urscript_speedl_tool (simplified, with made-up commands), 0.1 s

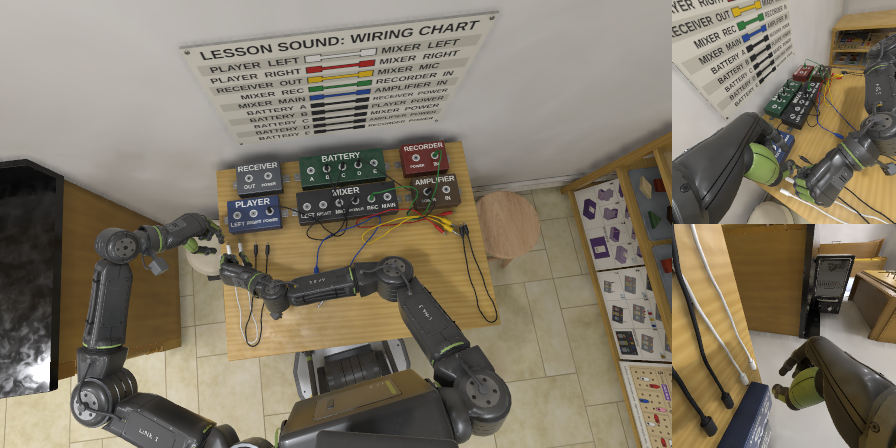R -290 1057 133, -21 62 75, -97 -5 -23, 6, tips 15 32 124, 15 62 125, 7 44 74, -10 40 66, -22 39 59. L -295 892 141, 34 91 -25, -58 -1 -81, 5, tips 15 -32 124, 15 -61 125, 7 -44 74, -10 -40 66, -22 -39 60. Base. Camera 1965, 0 98 21, 100 0 0

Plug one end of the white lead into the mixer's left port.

right: speedl(in_tool([0.003, 0.000, 0.003, 0.00, 0.00, 0.00]), a=5)
right: rq_move(239)
right: set_thumb([0.000, 0.000, 0.000])
right: set_index([0.000, 0.000, 0.000])
right: set_middle([0.000, 0.000, 0.000])
right: set_ring([0.000, 0.000, 0.000])
right: set_little([0.000, 0.000, 0.000])
left: speedl(in_tool([0.000, 0.000, 0.000, 0.00, 0.00, 0.00]), a=5)
left: rq_move(240)
left: set_thumb([0.000, 0.000, 0.000])
left: set_index([0.000, 0.000, 0.000])
left: set_middle([0.000, 0.000, 0.000])
left: set_ring([0.000, 0.000, 0.000])
left: set_little([0.000, 0.000, 0.000])
set_base([0.000, 0.000, 0.00])
